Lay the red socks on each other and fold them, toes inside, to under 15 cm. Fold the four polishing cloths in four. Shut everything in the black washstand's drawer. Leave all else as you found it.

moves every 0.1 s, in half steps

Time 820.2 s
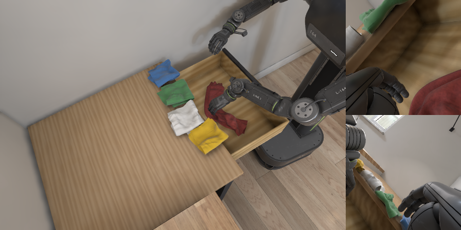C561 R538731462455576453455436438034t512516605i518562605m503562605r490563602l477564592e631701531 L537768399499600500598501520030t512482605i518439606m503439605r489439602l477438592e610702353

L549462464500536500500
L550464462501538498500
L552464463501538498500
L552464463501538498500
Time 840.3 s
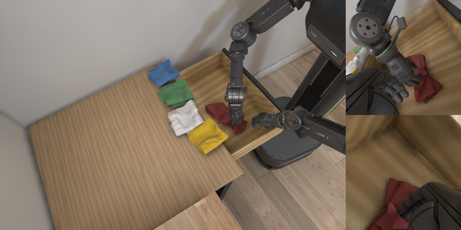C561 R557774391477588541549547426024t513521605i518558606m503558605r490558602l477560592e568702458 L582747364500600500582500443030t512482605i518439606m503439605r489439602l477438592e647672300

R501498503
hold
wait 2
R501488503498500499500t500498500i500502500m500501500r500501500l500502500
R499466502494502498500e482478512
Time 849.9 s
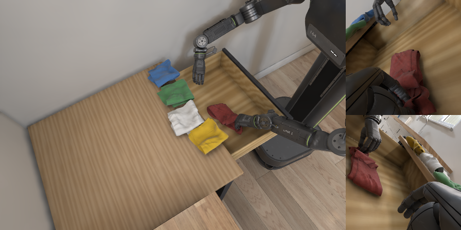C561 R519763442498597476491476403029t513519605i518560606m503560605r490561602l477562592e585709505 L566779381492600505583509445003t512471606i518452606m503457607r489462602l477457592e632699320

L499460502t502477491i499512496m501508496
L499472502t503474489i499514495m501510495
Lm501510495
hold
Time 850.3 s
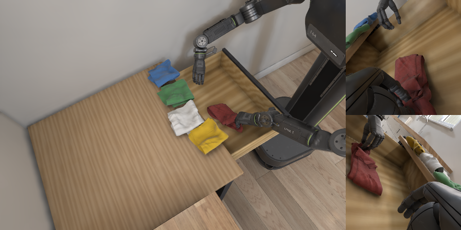C561 R519763442498597476491476403029t513519605i518560606m503560605r490561602l477562592e585709505 L565775381492600505583509445001t513469605i519454606m503457607r489462602l476460592e632696318

hold
hold
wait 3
L494482508497504497500
L489466515495510491500
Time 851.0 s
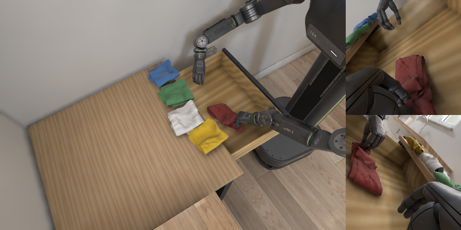C561 R519763442498597476491476403029t513519605i518560606m503560605r490561602l477562592e585709505 L565773382493600504583508444001t513469605i519454606m504456607r489462602l477460592e631696318

L483454521492514488500
L479450524490516487500
L474454532489518485500
L468460541487520484500
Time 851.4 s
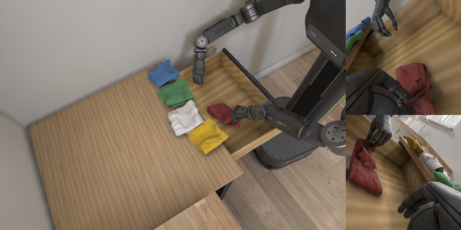C561 R519763442498597476491476403029t513519605i518560606m503560605r490561602l477562592e585709505 L561766386501600499577499437001t513469605i519454606m504456607r489462602l477460592e621687320

L463466547484522482500e402424563
L460470550482522482500e405430578
L458482550480520481500e419456586
L458494550480520481500e437486589
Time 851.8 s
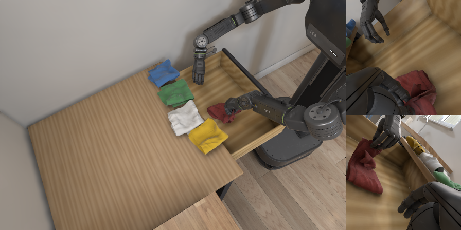C561 R519763442498597476490476403029t513519605i518560606m503560605r490561602l477562592e585708505 L554763393510599489569485429001t514469605i519454606m504457607r489462602l477460592e606676330

L461504553480520481500
L463506552482518482500
L475504539
L488502523492508492500
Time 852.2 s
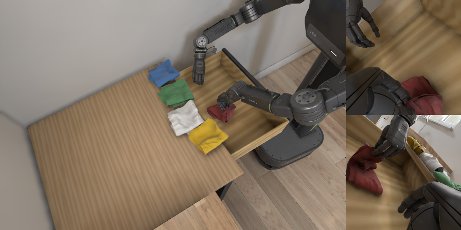C561 R519763442498597476490476403029t513519605i518560606m503560605r490561602l477562592e585709505 L549764400518596478560472425001t514469605i519454606m504457607r489462602l477460592e599677344

hold
hold
L503498499499500502500
hold
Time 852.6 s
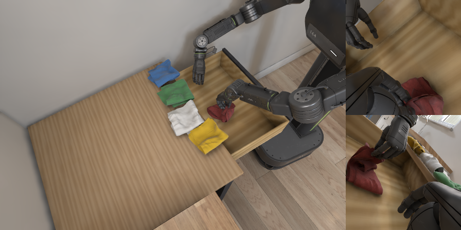C561 R519763442498597476491476403029t513519605i518560606m503560605r490561602l477562592e585709505 L549764401518596477559471425001t514469605i519454606m504457607r489462602l477460592e598678347

hold
hold
hold
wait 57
L495506511497502497500
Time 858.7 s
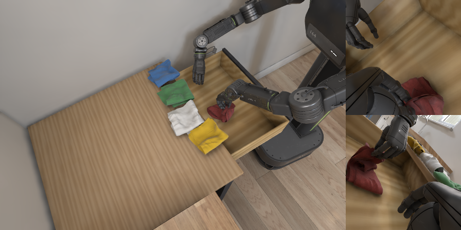C561 R519763442498597476491476403029t513519605i518560606m503560605r490561602l477562592e585709505 L549764401518596477559471425001t514469605i519454606m504457607r489462602l477460592e598678346

L488514523495506496500
L483520532492508492500
L480522537492510494500e496542572
L484524534492508494500e503550571
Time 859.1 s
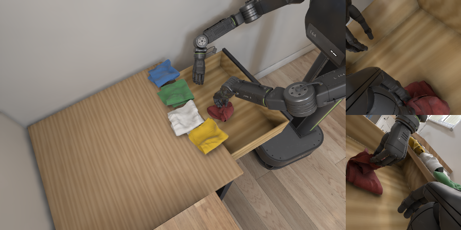C561 R519763442498597476490476403029t513519605i518560606m503560605r490561602l477562592e585708505 L546767406520594472555466424001t514469605i519454606m504457607r489462602l477460592e597681355

L485528531492508494500e508550575
L487534525492506494500e510548580
L490534524492506494500e512542587
L495524517
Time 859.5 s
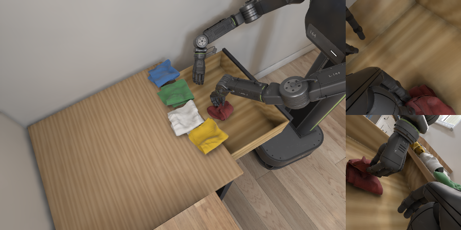C561 R519763442498597476491476403029t513519605i518560606m503560605r490561602l477562592e585709505 L543771409522592468552461424001t514469605i519454606m504457607r489462602l477460592e598689366

hold
L501504503
hold
hold
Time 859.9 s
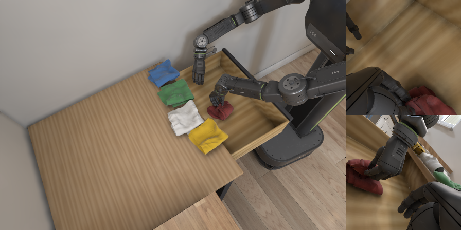C561 R519763442498597476491476403029t513519605i518560606m503560605r490561602l477562592e585708505 L543773411523591466550459424001t514469605i519454606m504457607r489462602l477460592e599691371

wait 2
L502502501
L501506503t501476490i498512495
Lt501483493i498506497m500504496r500495500l499496501
Lt499498498i499496499m499492499r500489501l498489501
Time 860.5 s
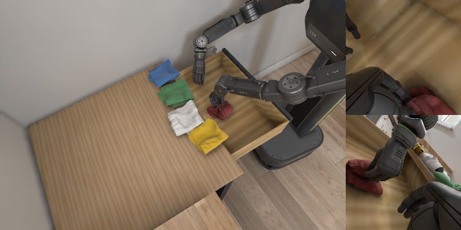C561 R519763442498597476491476403029t513519605i518560606m503560605r490561602l477562592e585708505 L542774411523591466551459424002t514469605i519454606m504456607r489460602l476458592e599691373

Lt499509499i499489500m499491498r500485500l499480501
Lt499511500i499489500m499487499r500485501l501485500
Lt499512500i499490500m500490499r501491499l502491499
Lt500505500i499496500m500494500r500494500l502497499
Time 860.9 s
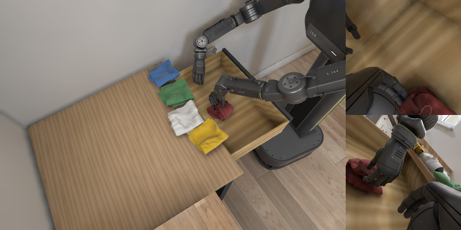C561 R519763442498597476491476403029t513519605i518560606m503560605r490561602l477562592e585708505 L542774411523591466550459424024t512479604i517442605m503442605r489444602l476442592e599691373

Lm500499500
L504496500t500501500m500499500r500497500l500497500
L505484498507500505500e504508469
L506470496513498510500t500502500i501498500m500498500r500497500l500497500e509510437
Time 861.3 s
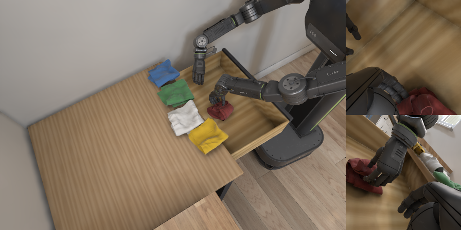C561 R519763442498597476490476404029t513519605i518560606m503560605r490561602l477562592e585708505 L543773411522592468551461423026t512480604i517441605m503441605r489441602l477439592e599691372

L507458494519498512500m500498500r500498500e514512419
L508454490520496515500e520514415
L513456479524496516500i500499500
L520460472527496520500
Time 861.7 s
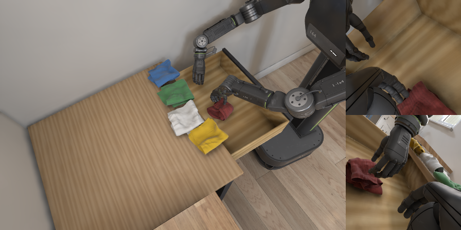C561 R519763442498597476491476404029t513519605i518560606m503560605r490561602l477562592e585709505 L543767410514597479555474421029t512481604i518439606m503439605r489439602l477437592e602693358

L526462463530498521500
L529466460530498521500
L521474470522498514500
L514486482514498508500
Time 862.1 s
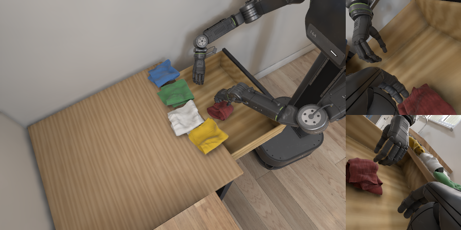C561 R519763442498597476491476403029t513519605i518560606m503560605r490561602l477562592e585709505 L547762405504600493558492419030t512482604i518439606m503439605r489439602l477437592e609695342

hold
hold
hold
hold
hold
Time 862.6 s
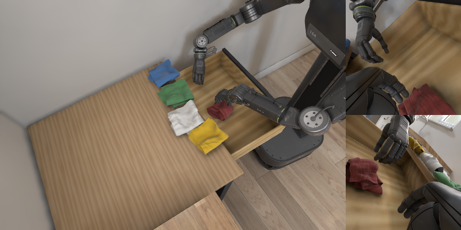C561 R519763442498597476491476404029t513519605i518560606m503560605r490561602l477562592e585708505 L547762405504600495558494419030t512482604i518439606m503439605r489439602l477437592e611696340

hold
L505488489503490503500t500501500i500499500m500499500r500499500l500499500
L504476480504480506500t500502500i500498500m500498500r500498500l500498500
L506468470508470508500
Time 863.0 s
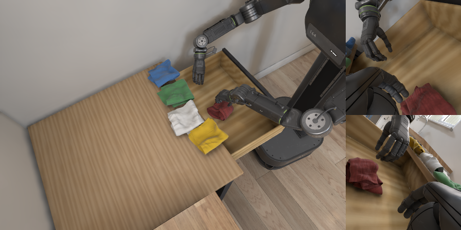C561 R519763442498597476491476404029t513519605i518560606m503560605r490561602l477562592e585708505 L547760403502600496563496422032t512483604i518438606m503438605r489438602l477436592e612696338

L507466468510466508500t500503500i500498500m500498500r500498500l500498500
L507466466510466508500
L507466466509466510500t500503500i500498500m500498500r500498500l500498500
L507466466509466510500
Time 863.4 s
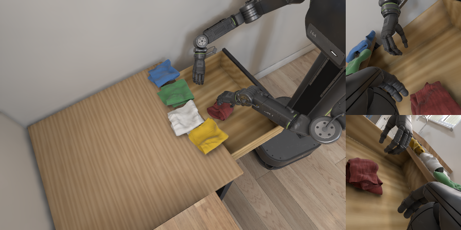C561 R519763442498597476491476404029t513519605i518560606m503560605r490561602l477562592e585709505 L548755398498600501576502436037t512485604i518436606m503436605r489436602l477434592e617697331

L506466466509464510500m500498500r500498500l500498500
L506468464508464512500i500499500
L505472463506462516500t500501500i500499500l500498500
L503476460506460518500r500499500
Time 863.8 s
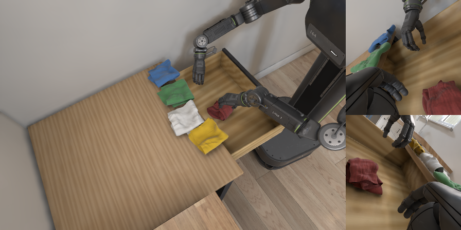C561 R519763442498597476491476404029t513519605i518560606m503560605r490561602l477562592e585709505 L548751393492600504586509450039t512486604i518435606m503435605r489435602l477433592e624699327

L502478458507460520500t500502500i500499500m500499500r500499500
L502478458507460520500
L502480458506460522500i500498500m500499500r500498500l500499500
L502478458504458521500
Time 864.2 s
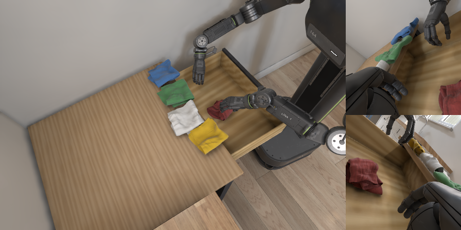C561 R519763442498597476491476404029t513519605i518560606m503560605r490561602l477562592e585709505 L548747386479598505594522473042t512488604i518434606m503434605r489433602l477431592e632705325

L502480458505458519500t501501500m500499500e542528504
L502478458505460519500l500499499e538528507
L503480462505462519500e536526508
L503486471505472515500
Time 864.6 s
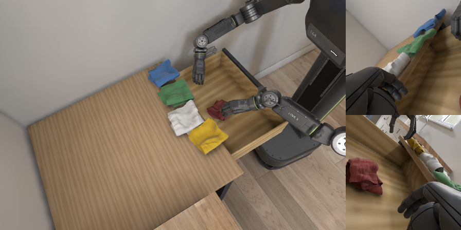C561 R519763442498597476490476403029t513519605i518560606m503560605r490561602l477562592e585708505 L547744380468595501595532494043t513489604i518433606m503433605r489432602l477431591e639709326

hold
hold
hold
hold
hold
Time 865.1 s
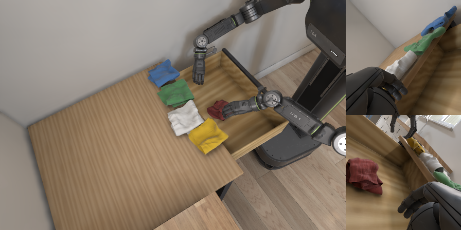C561 R519763442498597476491476403029t513519605i518560606m503560605r490561602l477562592e585708505 L547743378466594501594534499043t513489604i518433606m503433605r489432602l477430591e641711327

L500498489497488507500t500501500i500499500m500499500r500499500
L498500480496476516500l500499500
L494500472493468521500
L495500470495464524500t500501500i500499500m500499500r500499500
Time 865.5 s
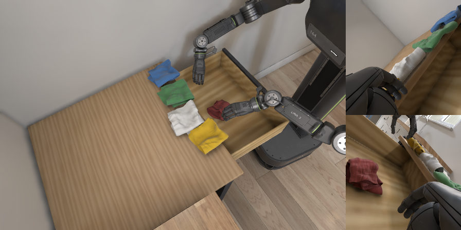C561 R519763442498597476491476403029t513519605i518560606m503560605r490561602l477562592e585708505 L546743375459591494591541509045t513489604i518432606m503432605r489431602l476429591e643714329

L494500467494462526500
L494500467494462526500t500501500
L495500465493462527500
L494502467492462525500t500501500i500499500m500499500r500499500l500499500e504524538
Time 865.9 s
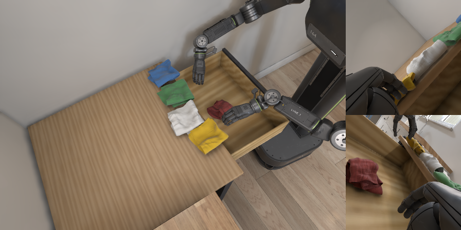C561 R519763442498597476490476403029t513519605i518560606m503560605r490561602l477562592e585708505 L545743370449584482580554525046t513490604i518431606m503431605r489431602l476429591e646719335

L494502467492462525500e499520539
L493500469493464523500
L495500476495474517500
L499500487497484512500
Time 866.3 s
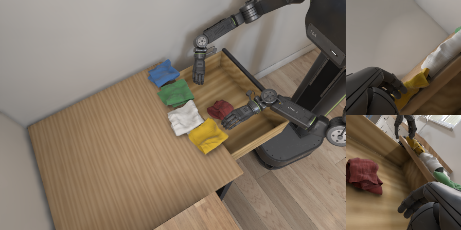C561 R519763442498597476490476403029t513519605i518560606m503560605r490561602l477562592e585708505 L543743365444577470568563537047t513491604i518431606m503431605r489430602l476428591e646722341

hold
hold
hold
hold
L492494494495500507500t500502500i500498500m500498500r500498500l501500501
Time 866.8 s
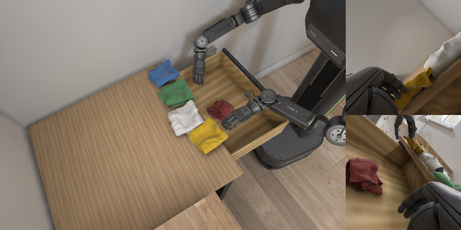C561 R519763442498597476490476403029t513519605i518560606m503560605r490561602l477562592e585708505 L543743364444576468566565538047t513491604i518431606m503431605r489430602l476428591e646722342

L479490489492500514500t500503500l501498500
L469486485490500520500t500504500i500496500m500496500r500496500l501498501
L466486484490502520500
L466490482491500516500
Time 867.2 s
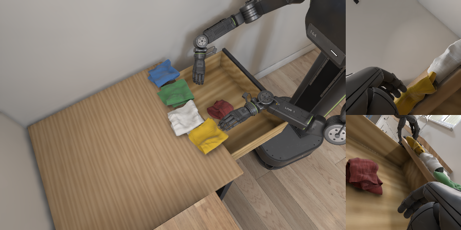C561 R519763442498597476490476403029t513519605i518560606m503560605r490561602l477562592e585708505 L539741362438570465561572535054t513494604i518427606m503427605r489427602l477426592e643722343

L467494480494500510500l500498500
L466498477497500507500
L466498477498500506500
L465500479498500504500
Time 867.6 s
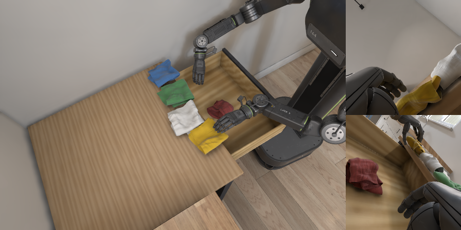C561 R519763442498597476491476403029t513519605i518560606m503560605r490561602l477562592e585708505 L533741359434566463557575532056t513495604i518427606m503427605r489426602l477426592e640721343

L467500480498500504500
L476500486
hold
hold
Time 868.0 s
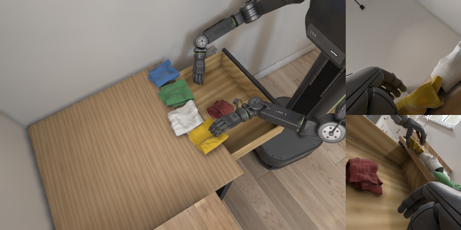C561 R519763442498597476490476403029t513519605i518560606m503560605r490561602l477562592e585708505 L528741357433564462556576532056t513495604i518427606m503427605r489426602l477426592e637719344

hold
hold
L500500496
L496502494t500496500i500502500m501503500r500502500l499501500
Lt500494500i500504500m501505500r500505500l499504500
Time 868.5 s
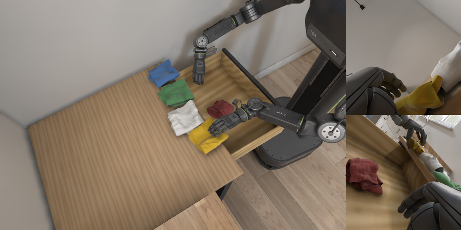C561 R519763442498597476490476403029t513519605i518560606m503560605r490561602l477562592e585708505 L528741356433564463556577532053t513493604i518427606m503428605r489427602l477427592e637719344

Ll500503500
Lt500495500i500504500m500505500r500505500l500500499
Lt500496500i500505500m500505500r500505500l500498498
Lt500496500m500505500r500505500l499497498
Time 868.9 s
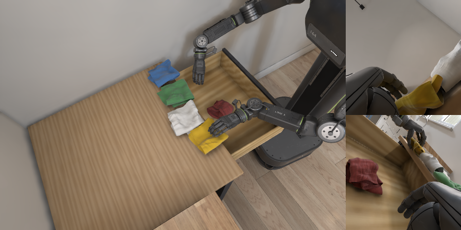C561 R519763442498597476491476404029t513519605i518560606m503560605r490561602l477562592e585708505 L527741356433564462556577532041t513487604i518433606m504434605r489433602l478431593e636719344

Lt500496500i500505500m500505500r500505500l499494498
Lt500496500i500505500m500505500r500505500
Lt500496500i500506500m500505500r500505500
Lt500496500i500506500m500505500r500506500
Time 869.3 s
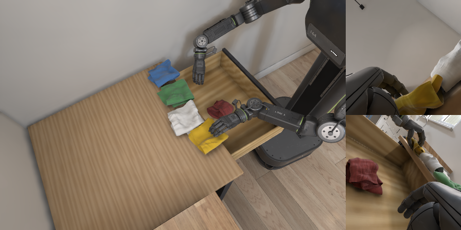C561 R519763442498597476490476403029t513519605i518560606m503560605r490561602l477562592e585708505 L527741356433564462556577532031t513483604i518439606m504440605r489439602l477425591e636719344

Lt500496500i500506500m500505500r500506500
Lt500496500i500506500m500505500r500506500
Li500506500m500505500r500506500
Lt500497500i500506500m500505500r500506500
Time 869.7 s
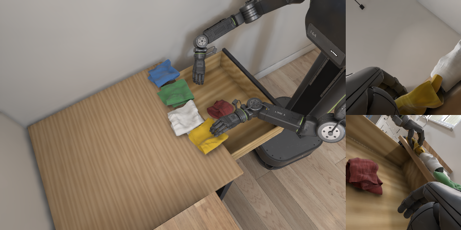C561 R519763442498597476491476403029t513519605i518560606m503560605r490561602l477562592e585708505 L527741356433564462556577532021t513479604i518445606m504445605r489446602l477425591e636719344

Lt500496500i500506500m500505500r500506500
Li500506500m500505500r500506500
Lt500496500i500506500m500505500r500506500
Lt500496500i500507500m500505500r500506500
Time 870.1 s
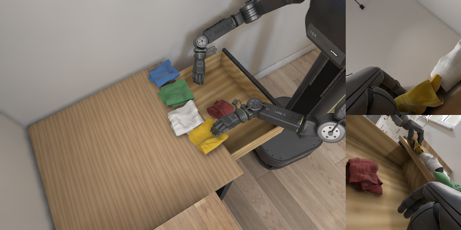C561 R519763442498597476491476403029t513519605i518560606m503560605r490561602l477562592e585708505 L527742356433564462556577532010t513475604i518453606m504452605r489454603l477425591e636719344

Lt500496500i500507499m500505500r500506500
Lt499496500i500507498m500505500r500506500
Lt499496500i500506498m500505500r500506499
Lt500495500m500505500
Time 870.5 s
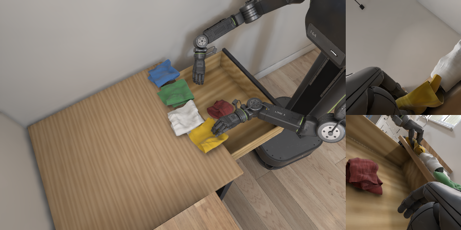C561 R519763442498597476491476403029t513519605i518560606m503560605r490561602l477562592e585708505 L527741356433564462556577532002t512473605i519459605m504458606r489461602l477425591e636719344

Lt500494500m500505500
Lt500493499i499503499
Lt501492498m500503498l500502500
Lt502483494i498508497m500506497
Lt503475490i498513494m500508495l500502501
Lt503474489l500502501
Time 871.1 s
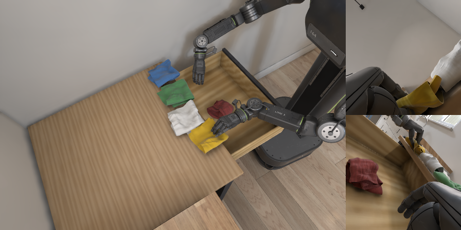C561 R519763442498597476490476403029t513519605i518560606m503560605r490561602l477562592e585708505 L527741356433564462556577532000t512471605i517458605m502460606r489462602l477427592e636719344

hold
Li501514494l501500500
Ll500499500
hold
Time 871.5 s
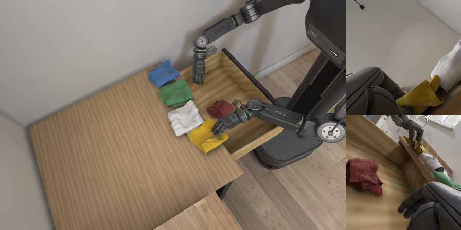C561 R519763442498597476491476403029t513519605i518560606m503560605r490561602l477562592e585708505 L527741356433564462556577532000t512470605i517457606m502460606r489462602l477427592e636719344

hold
L516500504499500502500e505500493
L531502509498500504500
L543504511496500505500l500499500
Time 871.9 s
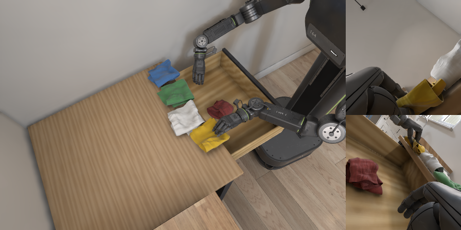C561 R519763442498597476490476404029t513519605i518560606m503560605r490561602l477562592e585708505 L530742357433563462555577531000t512470605i518458606m502460606r489462602l476427592e637719343

L548504515497500507500
L550506514497500507500
L552508515498500506500
L554510516498500506500t503476490l501500500
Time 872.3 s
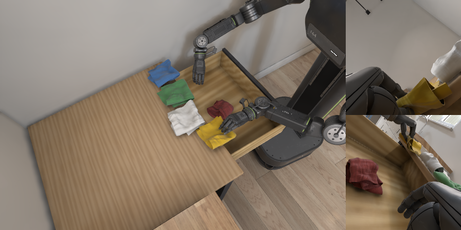C561 R519763442498597476490476403029t513519605i518560606m503560605r490561602l477562592e585709505 L537743359431561461553580530000t512470605i518458606m502460606r489462602l476426592e643721343

L553510513496500505500
L541508511
hold
L510500502499500502500
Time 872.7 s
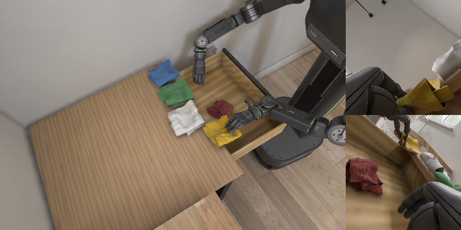C561 R519763442498597476491476403029t513519605i518560606m503560605r490561602l477562592e584709505 L543744361430559460551581529000t512470605i518458606m502460606r489462602l477426592e648723342

hold
hold
hold
L516512502504500495500
L528526505507500488500e516502494
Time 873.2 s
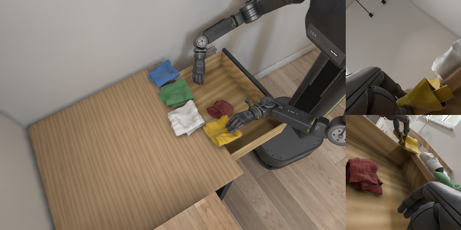C561 R519763442498597476491476404029t513519605i518560606m503560605r490561602l477562592e585709505 L544745361430560461552580530000t512470605i518458606m502460606r489462602l477426592e648723342

L538536507510500482500
L543540507510500480500
L538544507513500479500
L533548505514500478500
